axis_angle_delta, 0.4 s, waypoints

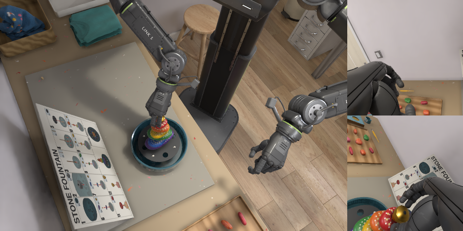R 526 7 269, 1 1 -100, 99 12 1, 36, tips 13 15 105, 20 63 106, 5 63 105, -8 34 50, -18 34 44. L 549 304 379, 40 -34 -85, -91 -25 -33, 20, tips 13 -16 91, 14 -62 91, 5 -37 62, -9 -34 56, -18 -33 50. Base. Camera 884 227 1068, -43 -21 -88, -55 83 7

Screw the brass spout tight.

right position: -0.2 -0.2 0.1; rotation: 0.00 0.01 1.00 47.9; gripper: 3.8; thumb: 0.0 -0.1 0.0; index: 0.0 0.1 0.0; middle: 0.0 0.1 0.0; ring: 0.0 -0.1 0.6; little: 0.0 -0.1 0.5
left position: 0.0 0.0 0.0; rotation: 0.87 0.01 0.49 0.1; gripper: 2.0; thumb: 0.0 0.1 0.0; index: 0.0 0.1 0.0; middle: 0.0 0.0 0.0; ring: 0.0 0.0 0.0; little: 0.0 0.0 0.0
base: 0.0 0.0 0.0
